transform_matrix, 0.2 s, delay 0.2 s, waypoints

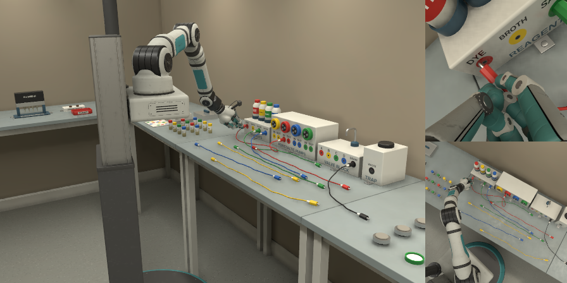R 567 550 53, 72 14 -68, -67 -12 -73, 19, tips 0 30 92, 10 -2 148, -4 -9 129, 7 -12 111, -8 -1 147. Base. Camera -124 -1477 578, 25 93 -27, 96 -27 -3
matrix: 0.187 -0.673 0.715 0.567 -0.982 -0.123 0.140 0.550 -0.006 -0.729 -0.685 0.053; gripper: 0.019; thumb: 0.000 0.030 0.092; index: 0.010 -0.002 0.148; middle: -0.004 -0.009 0.129; ring: 0.007 -0.012 0.111; little: -0.008 -0.001 0.147
base: 0.000 0.000 0.000

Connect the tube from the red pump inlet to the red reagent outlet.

matrix: 0.331 -0.719 0.611 0.556 -0.943 -0.276 0.187 0.547 0.034 -0.638 -0.769 0.054; gripper: 0.024; thumb: 0.000 0.028 0.098; index: 0.006 -0.002 0.146; middle: -0.008 -0.012 0.122; ring: 0.011 -0.014 0.105; little: -0.003 -0.002 0.145
base: 0.000 0.000 -0.001
